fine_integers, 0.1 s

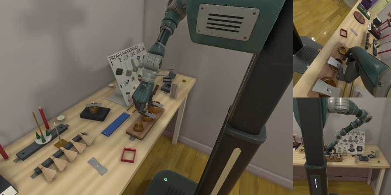R 269 -62 62, -4 -15 -99, 2 99 -16, 15, tips 17 26 107, 18 68 108, 6 43 74, -10 40 66, -22 39 59. Base. Camera 0 478 530, 38 -75 -55, -87 -48 5
26890,-6152,6193,-344,-30915,2417,1522,1739,2557,10691,1765,6821,10810,650,4337,7406,-1013,3983,6612,-2175,3906,5917,0,0,0

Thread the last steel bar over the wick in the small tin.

27461,-2959,7975,-613,-30951,2129,1702,1639,2357,10691,1664,7021,10810,572,4320,7367,-1017,3973,6607,-2129,3843,5845,1,1,0
